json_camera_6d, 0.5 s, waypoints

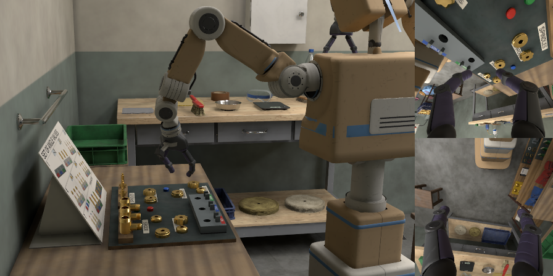R 502 -293 1946, 0 97 23, -95 7 -30, 126, tips 0 -74 146, 0 74 147. L -86 104 1617, 14 82 56, -88 -15 44, 45, tips 0 31 146, 0 -30 147. Base. Camera 609, 1 -97 -23
{"right": {"position": [0.502, -0.293, 1.946], "rotation": [0.303, 0.218, -0.928, -0.953, 0.066, -0.295], "gripper": 0.126, "thumb": [0.000, -0.074, 0.146], "index": [0.000, 0.074, 0.147]}, "left": {"position": [-0.086, 0.104, 1.617], "rotation": [-0.448, 0.555, -0.701, -0.883, -0.152, 0.444], "gripper": 0.045, "thumb": [0.000, 0.031, 0.146], "index": [0.000, -0.030, 0.147]}, "base": [0.000, 0.000, 0.000]}

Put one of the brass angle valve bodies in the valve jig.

{"right": {"position": [0.502, -0.294, 1.946], "rotation": [0.303, 0.220, -0.927, -0.953, 0.064, -0.296], "gripper": 0.126, "thumb": [0.000, -0.074, 0.146], "index": [0.000, 0.074, 0.147]}, "left": {"position": [-0.119, 0.100, 1.530], "rotation": [-0.237, 0.218, -0.947, -0.972, -0.064, 0.228], "gripper": 0.045, "thumb": [0.000, 0.031, 0.146], "index": [0.000, -0.030, 0.147]}, "base": [0.000, 0.000, 0.000]}
